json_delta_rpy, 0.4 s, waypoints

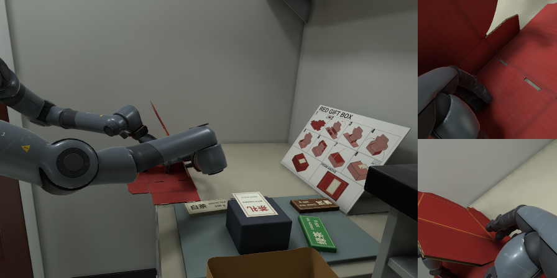R 602 144 953, -67 64 -39, 72 69 -9, 96, tips 17 -13 122, 29 106 123, 6 107 125, -18 105 122. L 548 253 879, 0 1 -100, -98 20 0, 63, tips 17 -7 123, 27 -86 125, 6 -87 124, -16 -87 121. Base. Camera 436 -698 1275, 30 91 -27, 95 -30 5

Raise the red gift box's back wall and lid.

{"right": {"position": {"x": 36.7, "y": 9.6, "z": 15.3}, "rotation": {"roll": -0.8, "pitch": 19.4, "yaw": -15.5}, "thumb": {"thumb_x": 0.0, "thumb_y": 0.3, "thumb_z": 0.1}, "index": {"index_x": -0.3, "index_y": 0.1, "index_z": 0.0}, "middle": {"middle_x": 0.0, "middle_y": -0.2, "middle_z": 0.0}, "ring": {"ring_x": 0.1, "ring_y": -1.6, "ring_z": 0.0}}, "left": {"position": {"x": -3.2, "y": 0.5, "z": -13.3}, "rotation": {"roll": 0.0, "pitch": 2.2, "yaw": 0.2}, "grip": 0.67, "thumb": {"thumb_x": 0.1, "thumb_y": -0.1, "thumb_z": 0.0}, "index": {"index_x": 0.1, "index_y": 0.1, "index_z": 0.1}, "middle": {"middle_x": 0.0, "middle_y": -1.9, "middle_z": 1.0}, "ring": {"ring_x": -0.4, "ring_y": 0.1, "ring_z": 0.0}}}
